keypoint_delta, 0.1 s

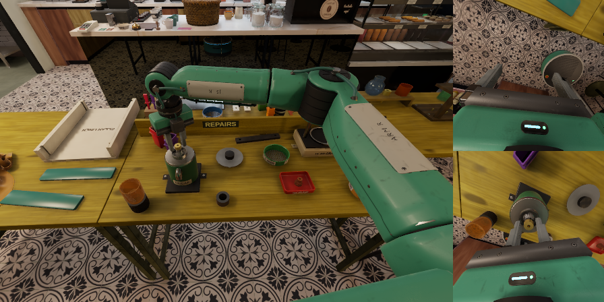R -155 416 458, -2 100 -1, 82 2 58, 31. L -615 304 140, 0 100 0, 99 0 17, 110. Base. Head -10 44. Camera 578, 0 70 72, 100 0 0

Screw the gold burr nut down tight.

R500500500531501512468500488 L500500500500500500500500500 E501500
